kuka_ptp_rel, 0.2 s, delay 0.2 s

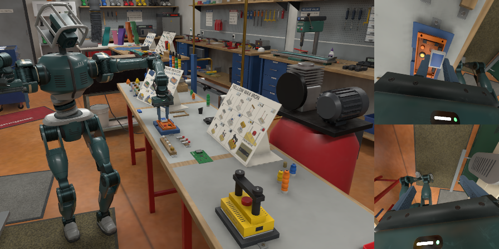R joints 109 75 -86 118 -74 108 -134, 357 -333 232, 0 0 -100, 0 -100 0, 110. L joints 101 54 -110 84 -82 80 13, 511 350 80, -1 1 -100, -26 -97 -1, 33. Torso joints 392. Base. Camera 1819 -456 622, -75 56 -36, 60 80 -1

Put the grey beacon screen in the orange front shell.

R: PTP_REL {A1 -0.04, A2 -0.07, A3 -0.03, A4 -0.09, A5 -0.03, A6 -0.02, A7 -0.03}
L: PTP_REL {A1 -0.06, A2 -0.08, A3 0.00, A4 -0.14, A5 0.03, A6 -0.01, A7 -0.06}
L: GRIP(0.2)
SET_base({forward -15.7, left 4.4, turn_left -0.30})
